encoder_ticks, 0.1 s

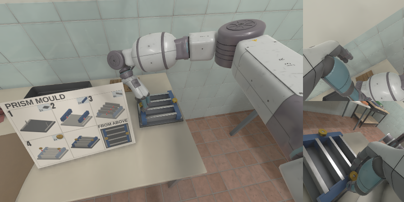R joints 115 21 -105 89 113 -104 -140, 624 -46 74, 0 -1 -100, -88 -47 0, 34, tips 21 31 153, 30 85 154, 6 85 154. L joints 130 16 -59 96 69 -115 69, 664 -72 588, 0 0 -100, -100 0 0, 119, tips 22 14 152, 30 -130 154, 6 -130 154. Torso joints 460. Base. Head -11 49. Camera 203 -15 576, 65 -13 -75, -20 -98 0
3354,2291,853,3065,3338,866,455,34,21,31,153,30,85,154,6,85,154,3528,2231,1381,3137,2835,737,2832,119,22,14,152,30,-130,154,6,-130,154,460,0,0,2048,1918,2603

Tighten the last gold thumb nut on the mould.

3354,2291,852,3065,3337,866,455,25,21,36,153,30,81,154,6,81,154,3528,2231,1381,3137,2835,737,2832,119,22,14,152,30,-130,154,6,-130,154,461,0,0,2048,1919,2604
